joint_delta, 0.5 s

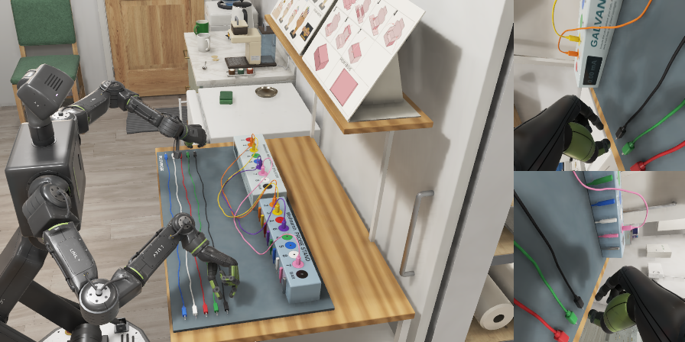R joints 46 60 -48 116 19 -95 24, 492 -410 58, 0 -67 -74, 100 0 0, 8, tips 15 31 125, 16 63 125, 6 44 74, -10 40 66, -21 39 60. L joints 88 65 -98 115 32 -87 44, 495 407 60, -2 66 -76, -100 -2 0, 8, tips 15 -30 125, 15 -63 126, 7 -44 74, -10 -41 66, -21 -39 59. Torso joints 417. Base. Camera 342 -1471 1148, 18 82 -54, 98 -20 2

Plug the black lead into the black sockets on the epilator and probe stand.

R501498499500499498500501t500500500i500500500m500500500r500500500l500500500 L497500497500493505495499t500500500i499499500m500500500r500500500l500500499 B500500500
